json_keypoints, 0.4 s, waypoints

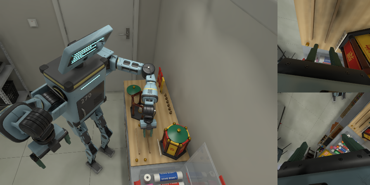R 379 -453 592, 0 0 -100, 0 100 0, 110. L 525 71 142, 22 -27 -94, 76 64 -1, 37. Base. Camera 801 -552 1273, -36 60 -72, 83 55 4
{"right": {"points": [379.1, -452.7, 711.9, 378.6, -517.9, 592.0, 378.8, -387.9, 591.8]}, "left": {"points": [498.9, 103.7, 254.8, 547.0, 89.2, 142.2, 503.4, 52.5, 142.7]}, "base": [0.0, 0.0, 0.000]}

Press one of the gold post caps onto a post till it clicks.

{"right": {"points": [378.8, -452.9, 712.4, 378.4, -517.9, 592.4, 378.6, -387.9, 592.3]}, "left": {"points": [547.5, 1.7, 176.4, 607.9, -25.4, 72.3, 564.5, -62.4, 72.4]}, "base": [0.1, 0.0, 0.000]}
